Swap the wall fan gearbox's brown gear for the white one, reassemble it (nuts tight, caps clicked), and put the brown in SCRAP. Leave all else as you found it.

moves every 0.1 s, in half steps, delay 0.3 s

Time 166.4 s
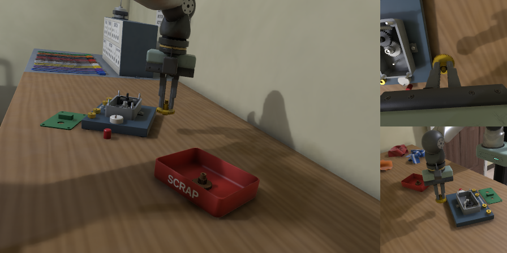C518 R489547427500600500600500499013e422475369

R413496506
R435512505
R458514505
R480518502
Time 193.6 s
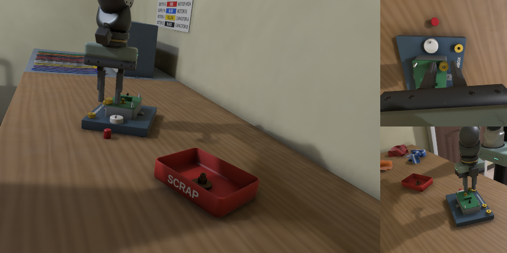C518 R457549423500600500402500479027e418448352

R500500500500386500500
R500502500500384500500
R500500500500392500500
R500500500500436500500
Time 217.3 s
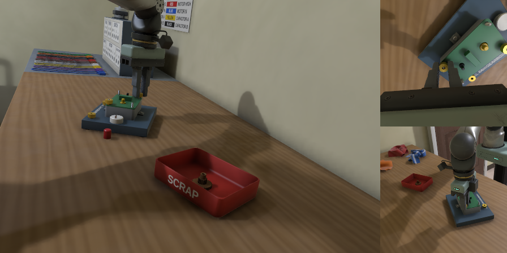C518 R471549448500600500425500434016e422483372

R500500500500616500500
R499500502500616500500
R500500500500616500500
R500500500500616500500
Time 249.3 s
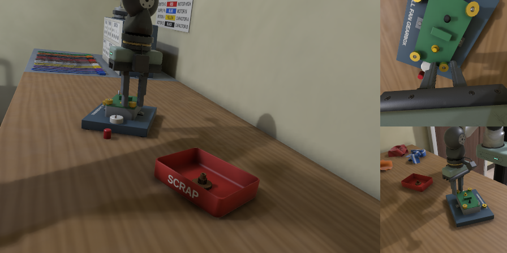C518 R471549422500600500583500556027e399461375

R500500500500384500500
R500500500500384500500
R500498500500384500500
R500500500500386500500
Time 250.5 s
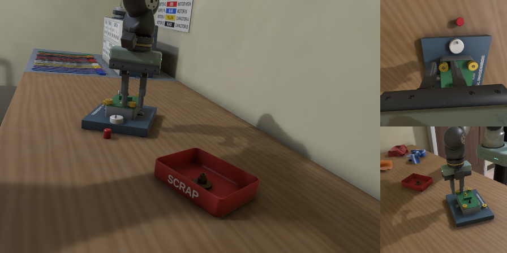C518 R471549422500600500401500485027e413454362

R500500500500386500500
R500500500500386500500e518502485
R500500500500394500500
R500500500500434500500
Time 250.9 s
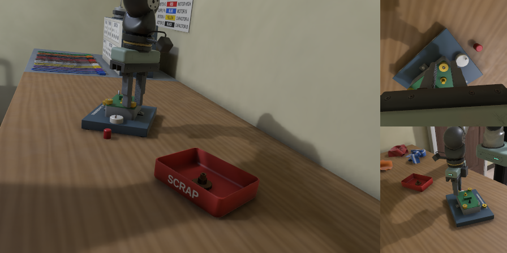C518 R471549422500600500450500414027e419454357

R501500498500478500500
hold
R499500502
R502500501500502500473
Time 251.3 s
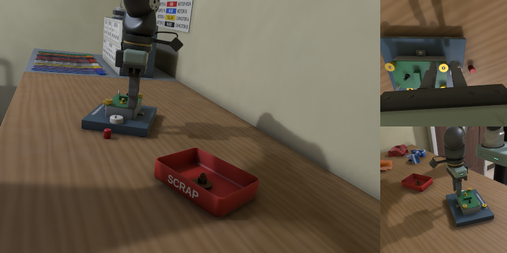C518 R471549422500600500510500400027e423455354

R500500500
hold
hold
R500500500500508500500
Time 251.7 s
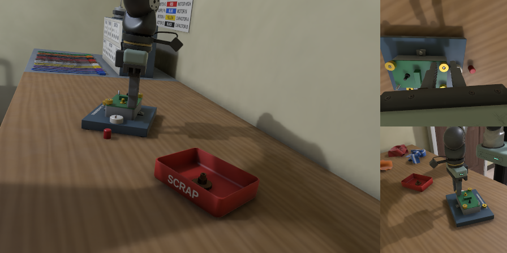C518 R471549422500600500510500400016e423455354

R500500500500548500500
R499500502500594500500
R499500502500612500500
R499500502500614500500
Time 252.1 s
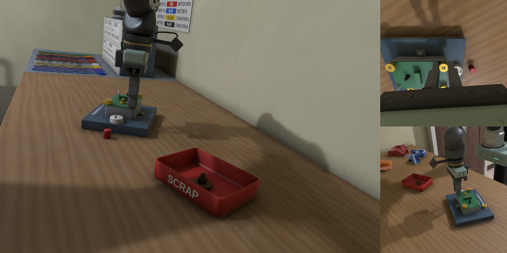C518 R471549422500600500502500400016e423455354

R500500500500616500500
R499500502500616500500
R499500502500616500500e470502526
R499500502500616500500
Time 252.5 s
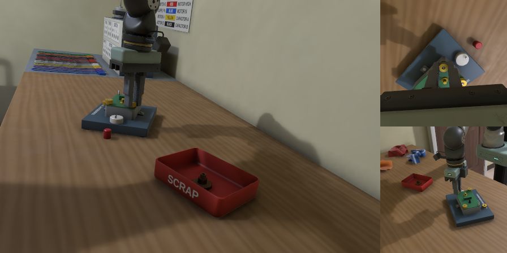C518 R471549422499600500426500433016e419454358

R499500502498614499500
R500500500498614499500
R500500500500616500500
R500500500500616500500
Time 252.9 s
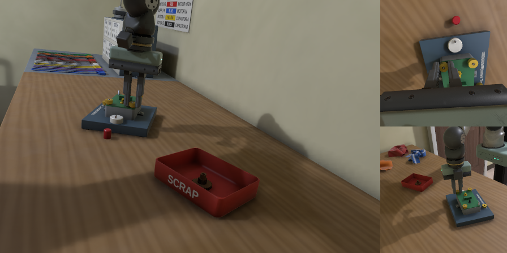C518 R471549422500600500401500517016e413454362

R499500502500614500500
R499500502500614500500
R500500500500616500500
R500500500500616500500e474514525
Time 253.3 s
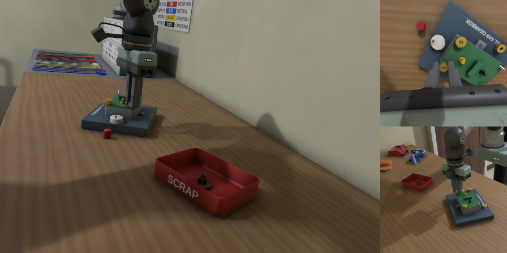C518 R471549422500600500451500587016e408456367

R500500500500616500500
R500500500498614499500
R500500500498614499500
R500500500500616500500
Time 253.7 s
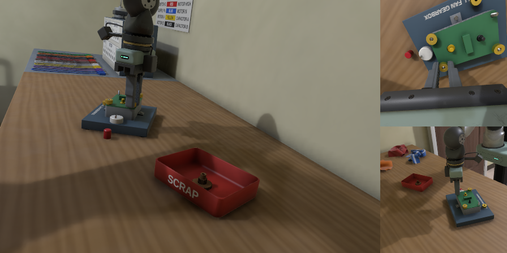C518 R471549422500600500538500592016e403458371

R500500500500616500500
R500500500500608500511
R500500500500566500500
hold
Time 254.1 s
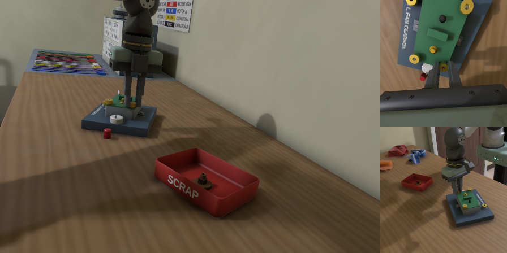C518 R471549422500600500596500528016e399461375

hold
R500500500500492500500
R500500500500450500500e503498497
R500500500500406500500
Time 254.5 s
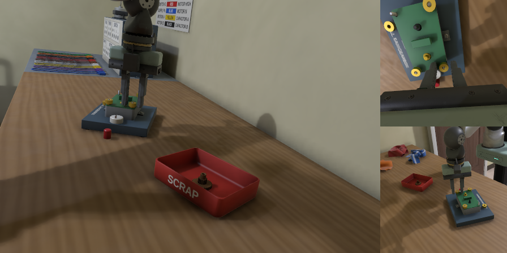C518 R471549422500600500599500488027e397463377

R500500500500388500500
R501498498500384500500
R500500500500384500500
R500500500500386500500
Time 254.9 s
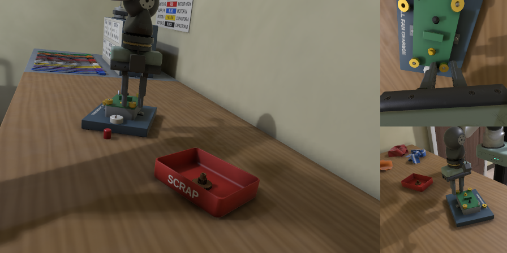C518 R471549422500600500593500536027e398462376

R500500500500386500500
R500500500500384500500e516490484
R500500500500384500500
R499500502500384500500
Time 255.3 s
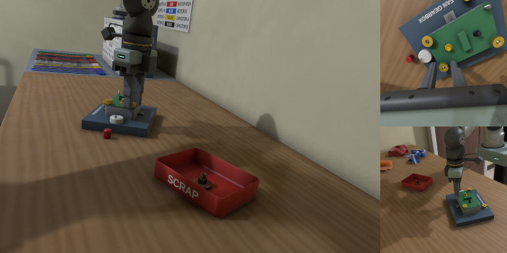C518 R471549422500600500530500595027e403458372

R501498498500386500500
R500500500500386500500
R500500500500384500500
R500500500500384500500
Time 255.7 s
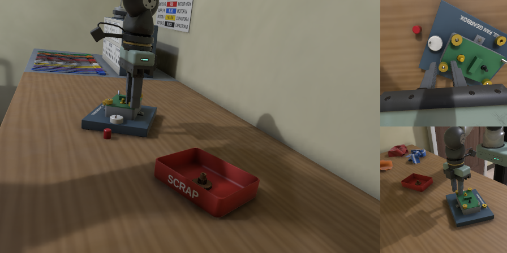C518 R471549422500600500444500583027e407456368

R500500500500384500500
R500500500500386500500e518498485
R500500500500386500500
R499500502500384500500
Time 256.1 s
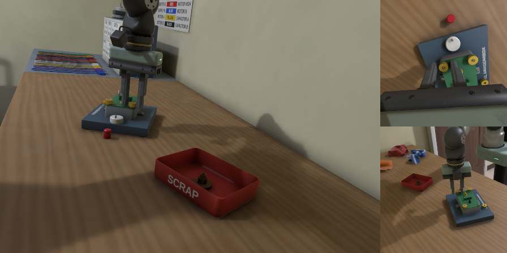C518 R471549422500600500400500508027e412454363

R500500500500384500500
R500500500500386500500
R500500500500384500500
R500500500500392500500
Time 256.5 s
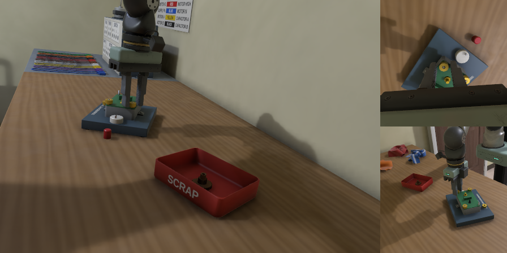C518 R471549422500600500432500427027e417454359

R500500500500434500500
hold
R500500500500498500500
hold
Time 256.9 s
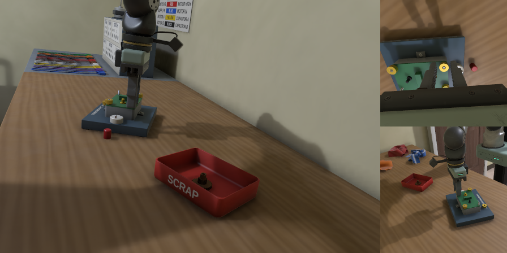C518 R471549422500600500506500400027e423455354

R500500500500500500473
hold
hold
hold
R500500500502508501500
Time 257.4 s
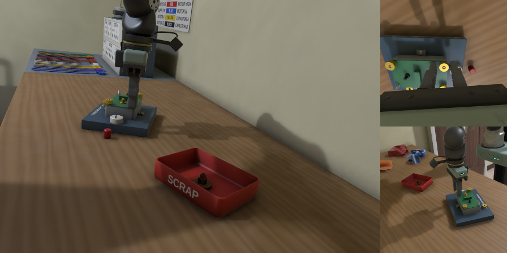C518 R471549422500600500510500401025e423455354

R500500500500550500500
R500500500500592500500e476496521
R499500502500608500500
R499500502500612500500
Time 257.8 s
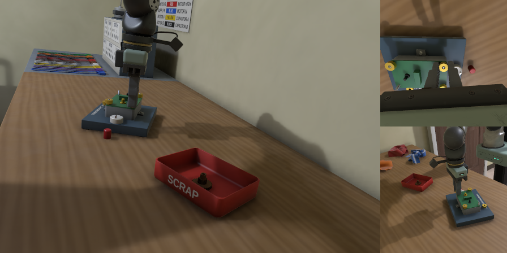C518 R471549422500600500508500400016e423455354

R500500500500614500500
R500500500498612499500
R500500500498612499500
R500500500500612500500
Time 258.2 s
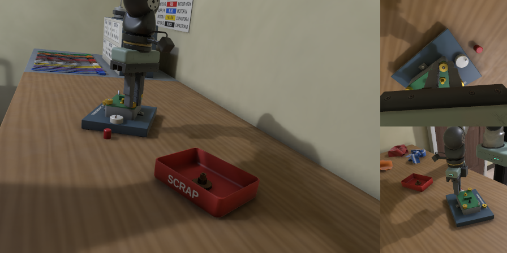C518 R471549422500600500435500424016e418454358

R500500500500612500500
R500500500500612500500
R500500500500614500500e473506524
R500500500500614500500
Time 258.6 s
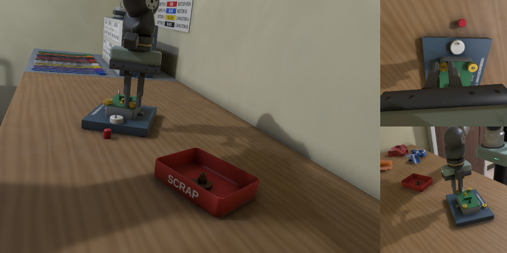C518 R471549422500600500400500490016e413454362

R500500500500612500500
R500500500500612500500
R500500500500612500500
R500500500500612500500
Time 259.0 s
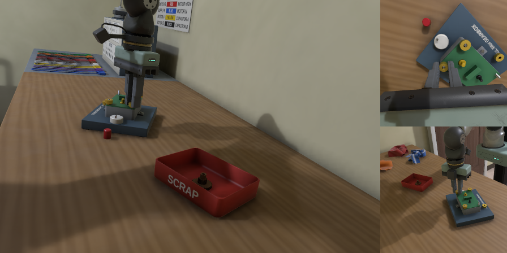C518 R471549422500600500437500578016e408456367

R500500500500612500500
R500500500500614500500
R500500500500614500500e477518524
R500500500500612500500
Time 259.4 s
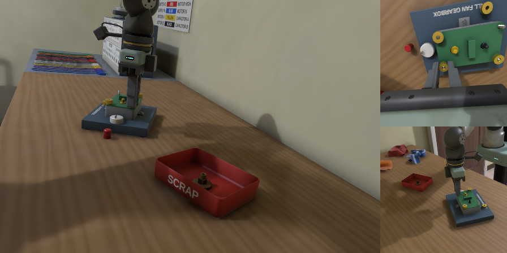C518 R471549422500600500519500598016e404458371

R499500502500612500500
R500500500500614500500
R500500500498614499500
R500500500498606499500
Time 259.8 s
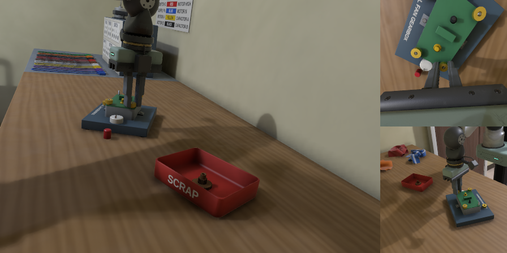C518 R471549422500600500588500548016e399461375

R500500500500566500500
hold
R500500500500506500500
hold
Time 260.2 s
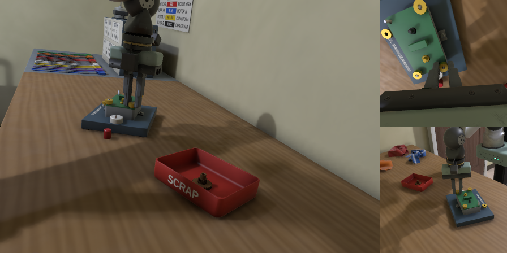C518 R471549422500600500594500466016e396465379

hold
R498500499500502500511
hold
hold
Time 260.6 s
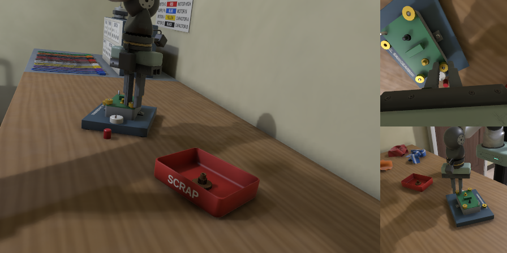C518 R471549422500600500591500458016e396465379

hold
R502496501500494500500
R502484501500464500500
R497474501500430500500e502482488
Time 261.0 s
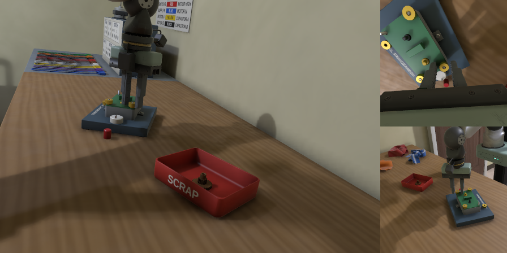C518 R470549422500600500590500457027e395465379

R488472511500404500500e499480489
R474478527500390500500
R456484548500386500500
R439490566500386500500
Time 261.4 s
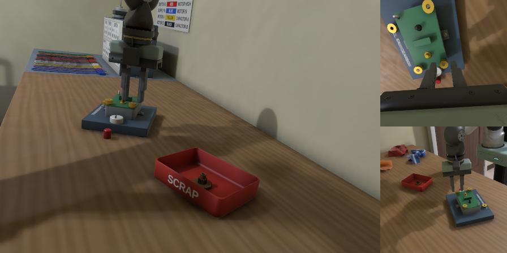C518 R470545423500600500600500494027e396463377

R433498572500386500500
R436506569500388500500
R450512553500398500500
R467516533500416500500
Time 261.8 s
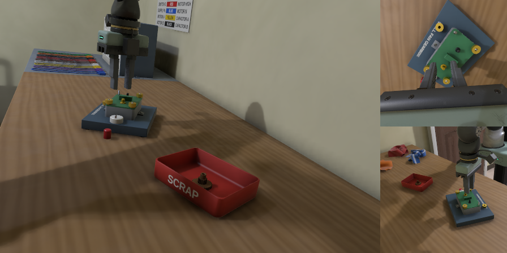C518 R459542434500600500568500573027e394459376

R486510516500452500500e500510506
R496504505499484502500
hold
hold
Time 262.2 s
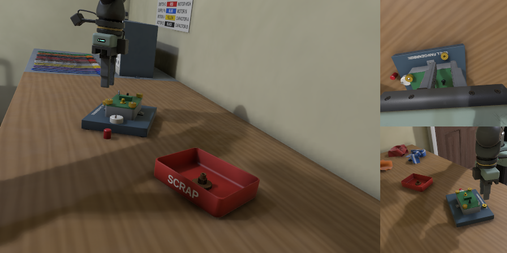C518 R450544444501600500504500600027e393461377

R500520500
R500540500
R500550500
R500546500
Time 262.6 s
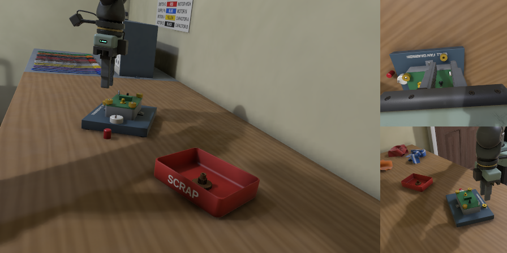C518 R449545445500600500501500600027e393462378

R500532500
R500518500
R500508500
hold
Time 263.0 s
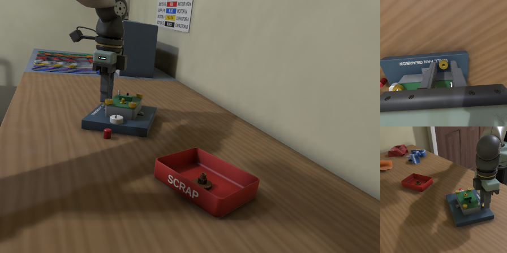C518 R449555445500600500501500600027e394466380

hold
R500500500500500500473
hold
hold
hold
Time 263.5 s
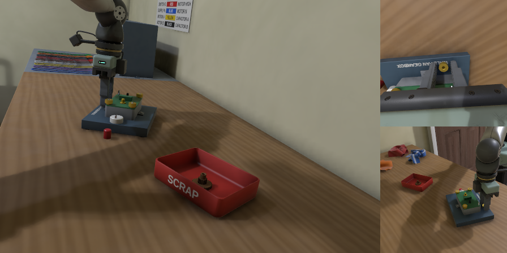C518 R449557445500600500501500600027e395467380

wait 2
R500486500
R500470500
R500446500
R500434500500494500500
